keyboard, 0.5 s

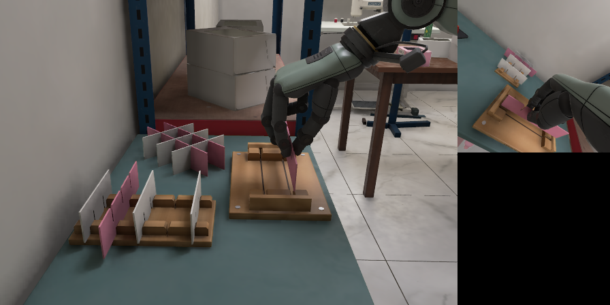R 101 243 599, -12 99 8, -99 -12 7, 0, tips 19 49 148, 31 64 150, 8 65 149, -13 52 67. Base. Camera 1147, 0 39 92, 100 0 0

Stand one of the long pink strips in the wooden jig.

> a1 f15 s2
